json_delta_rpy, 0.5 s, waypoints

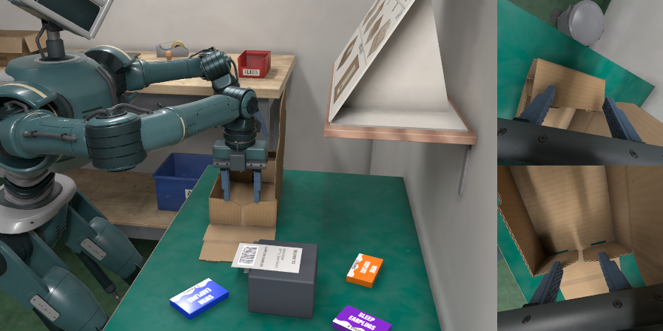R 473 -119 76, 2 1 -100, 100 0 2, 55. L 456 134 116, 40 8 -91, 89 19 41, 72. Base. Camera 629 -1094 568, -13 91 -39, 99 14 -1

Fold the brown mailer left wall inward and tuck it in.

{"right": {"position": {"x": 0.6, "y": -1.3, "z": -23.9}, "rotation": {"roll": 0.0, "pitch": 1.8, "yaw": -0.1}, "grip": 0.54}, "left": {"position": {"x": 7.0, "y": -63.2, "z": -13.7}, "rotation": {"roll": -0.3, "pitch": 1.9, "yaw": 0.2}}, "base": {"forward": 0.0, "left": 0.1, "turn_left": 0.0}}
